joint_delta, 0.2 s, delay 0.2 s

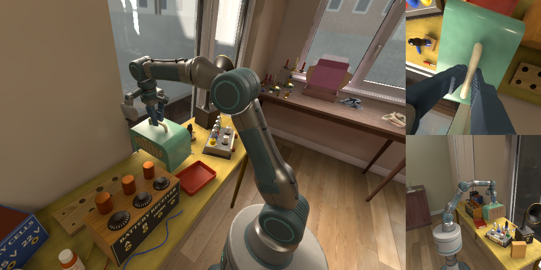R joints 19 30 70 -10 81 0, 601 -243 1208, -6 -15 -99, 31 94 -16, 13. Torso joints 224. Base. Camera 227 395 1645, 19 -81 -56, -95 -29 9

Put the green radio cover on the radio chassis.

R560399520508525204487 B500500500
